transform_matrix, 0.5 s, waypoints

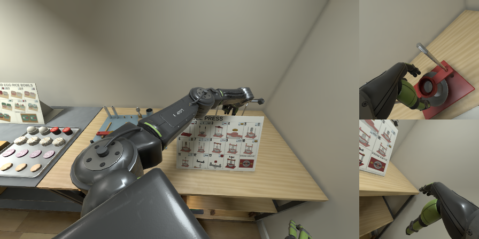R 368 -135 71, 58 0 -81, 81 -2 58, 96, tips 15 -12 123, 21 106 124, 4 106 125, -13 107 122, -28 104 102. L 689 323 133, -14 -2 -99, -68 -73 11, 77, tips 15 -1 125, 24 -93 125, 6 -93 126, -10 -40 64, -22 -39 57. Base. Head 51 43. Camera 76 65 646, 46 57 -68, 78 -63 0
right matrix: 0.013 0.812 0.584 0.368 1.000 -0.015 -0.002 -0.135 0.008 0.583 -0.812 0.071; gripper: 0.096; thumb: 0.015 -0.012 0.123; index: 0.021 0.106 0.124; middle: 0.004 0.106 0.125; ring: -0.013 0.107 0.122; little: -0.028 0.104 0.102
left matrix: 0.721 -0.680 -0.135 0.689 -0.688 -0.726 -0.017 0.323 -0.087 0.105 -0.991 0.133; gripper: 0.077; thumb: 0.015 -0.001 0.125; index: 0.024 -0.093 0.125; middle: 0.006 -0.093 0.126; ring: -0.010 -0.040 0.064; little: -0.022 -0.039 0.057
base: 0.000 0.000 0.000
head: 0.895 0.742

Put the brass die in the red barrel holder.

right matrix: 0.014 0.812 0.584 0.368 1.000 -0.015 -0.003 -0.136 0.006 0.584 -0.812 0.071
left matrix: 0.724 -0.678 -0.125 0.662 -0.686 -0.727 -0.026 0.343 -0.073 0.105 -0.992 0.227; gripper: 0.067; thumb: 0.015 -0.005 0.125; index: 0.024 -0.087 0.125; middle: 0.006 -0.088 0.126; ring: -0.010 -0.040 0.066; little: -0.021 -0.039 0.059
head: 0.892 0.741
